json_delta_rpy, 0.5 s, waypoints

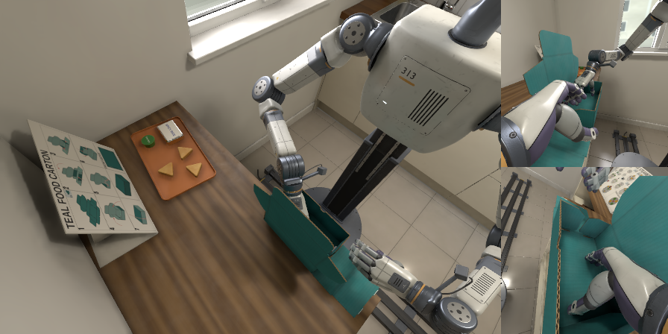R 420 -32 896, -2 5 -100, 51 86 3, 96, tips 15 -11 123, 21 106 124, 4 107 125, -13 107 122, -29 105 102. L 369 175 1002, -43 -60 -68, -50 78 -37, 66, tips 15 -6 124, 21 -87 125, 4 -87 126, -12 -88 122, -28 -90 109. Base. Camera 777 64 1724, -39 -37 -84, -74 68 4

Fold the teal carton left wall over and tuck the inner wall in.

{"right": {"position": {"x": -0.1, "y": -0.9, "z": -7.1}, "rotation": {"roll": -0.8, "pitch": 0.9, "yaw": 0.0}, "thumb": {"thumb_x": 1.0, "thumb_y": 3.3, "thumb_z": 0.7}, "index": {"index_x": 0.1, "index_y": -0.4, "index_z": 0.3}, "middle": {"middle_x": -0.6, "middle_y": 0.5, "middle_z": 0.7}, "ring": {"ring_x": 0.0, "ring_y": 0.0, "ring_z": 0.1}, "little": {"little_x": 0.3, "little_y": -0.6, "little_z": 0.4}}, "left": {"position": {"x": -34.7, "y": 63.5, "z": -80.8}, "rotation": {"roll": -2.4, "pitch": -20.3, "yaw": 16.3}, "thumb": {"thumb_x": -0.6, "thumb_y": -0.2, "thumb_z": 0.0}, "index": {"index_x": 0.0, "index_y": -0.2, "index_z": 0.0}, "middle": {"middle_x": 0.0, "middle_y": -0.7, "middle_z": 0.0}, "ring": {"ring_x": 0.0, "ring_y": 0.5, "ring_z": 0.0}, "little": {"little_x": 0.0, "little_y": -0.3, "little_z": 0.1}}, "base": {"forward": 0.0, "left": -0.2, "turn_left": 0.0}}
